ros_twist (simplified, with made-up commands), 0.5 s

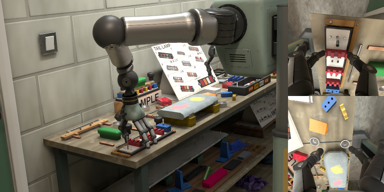R 409 -404 156, 1 1 -100, -100 -1 -1, 68, tips 0 -44 145, 23 102 129, 0 42 146, -23 103 129. L 394 297 37, -3 -2 -100, 100 0 -3, 56, tips 0 38 145, 23 -78 145, 0 -36 146, -23 -77 145. Base. Camera -563 1442 585, 60 -76 -25, -79 -60 -6

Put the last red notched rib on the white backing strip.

right_twist: {linear: {x: 0.000, y: 0.000, z: 0.000}, angular: {x: 0.00, y: 0.00, z: 0.00}}
right_gripper: {position: 0.070}
right_thumb: {thumb_x: 0.000, thumb_y: 0.000, thumb_z: 0.000}
right_index: {index_x: 0.000, index_y: 0.000, index_z: 0.000}
right_middle: {middle_x: 0.000, middle_y: 0.000, middle_z: 0.000}
right_ring: {ring_x: 0.000, ring_y: 0.000, ring_z: 0.000}
left_twist: {linear: {x: 0.000, y: -0.001, z: 0.023}, angular: {x: 0.00, y: 0.00, z: 0.00}}
left_gripper: {position: 0.070}
left_thumb: {thumb_x: 0.000, thumb_y: 0.017, thumb_z: 0.001}
left_index: {index_x: 0.000, index_y: -0.039, index_z: -0.023}
left_middle: {middle_x: 0.000, middle_y: -0.006, middle_z: 0.000}
left_ring: {ring_x: 0.000, ring_y: -0.041, ring_z: -0.024}
cmd_vel: {linear: {x: 0.000, y: 0.000}, angular: {z: 0.000}}
